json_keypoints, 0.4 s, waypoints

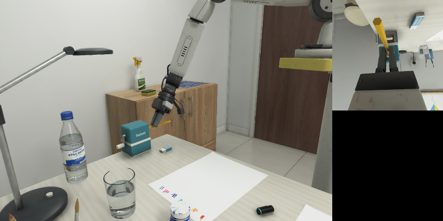R 550 -279 84, 53 26 -81, -44 90 0, 6. Camera 719 482 351, -26 -93 -27, -96 28 -4
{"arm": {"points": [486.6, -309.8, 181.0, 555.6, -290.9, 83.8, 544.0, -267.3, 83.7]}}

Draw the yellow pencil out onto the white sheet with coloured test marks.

{"arm": {"points": [472.3, -316.2, 181.0, 540.0, -294.5, 83.7, 530.9, -276.1, 83.7]}}
